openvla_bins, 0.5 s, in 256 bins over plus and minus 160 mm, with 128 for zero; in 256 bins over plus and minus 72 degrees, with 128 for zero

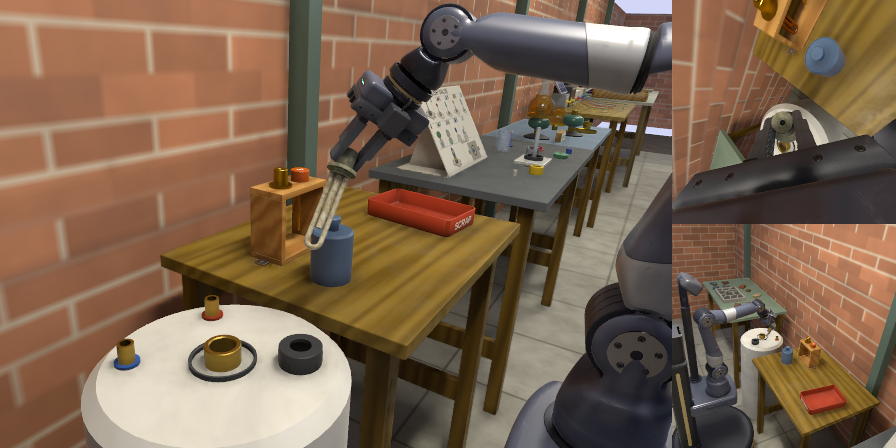R 17 -101 768, -60 66 44, 79 41 46, 27. Base. Camera 402, 5 -94 -34

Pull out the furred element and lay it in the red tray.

173 105 182 102 170 152 0 128 128 128
